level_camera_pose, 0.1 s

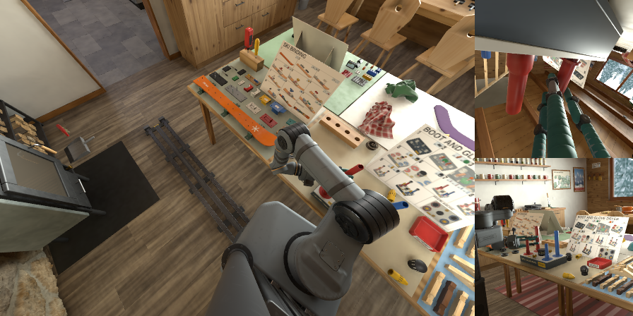R 487 691 245, 98 -7 -18, 15 86 48, 36. Base. Camera 825, 0 90 43, 100 0 0
R622673311598493482515586548036 B500500500

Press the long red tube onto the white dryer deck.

R622673311598494482514586548020
